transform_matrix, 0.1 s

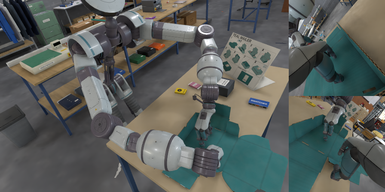R 850 -187 854, 0 4 -100, -5 100 4, 27, tips 25 25 131, 25 91 135, 8 55 93. L 741 -25 823, 26 2 -96, -9 100 0, 52, tips 21 -9 153, 22 -107 155, 9 -54 93. Base. Camera 1049 -661 1673, -61 52 -60, 73 67 -17
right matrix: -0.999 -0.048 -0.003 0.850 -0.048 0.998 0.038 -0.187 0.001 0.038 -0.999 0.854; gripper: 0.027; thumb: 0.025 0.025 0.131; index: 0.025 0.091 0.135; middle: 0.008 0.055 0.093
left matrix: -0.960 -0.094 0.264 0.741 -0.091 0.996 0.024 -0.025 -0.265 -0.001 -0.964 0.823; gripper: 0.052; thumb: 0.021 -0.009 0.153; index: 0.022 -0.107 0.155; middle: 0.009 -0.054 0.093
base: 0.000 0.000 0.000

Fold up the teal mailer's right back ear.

right matrix: -0.999 -0.047 -0.022 0.849 -0.048 0.996 0.073 -0.190 0.019 0.074 -0.997 0.837; gripper: 0.008; thumb: 0.029 0.034 0.129; index: 0.024 0.091 0.136; middle: 0.008 0.055 0.094
left matrix: -0.965 -0.077 0.253 0.741 -0.075 0.997 0.018 -0.024 -0.253 -0.002 -0.967 0.801; gripper: 0.037; thumb: 0.022 -0.018 0.153; index: 0.025 -0.110 0.155
base: 0.000 0.000 0.001
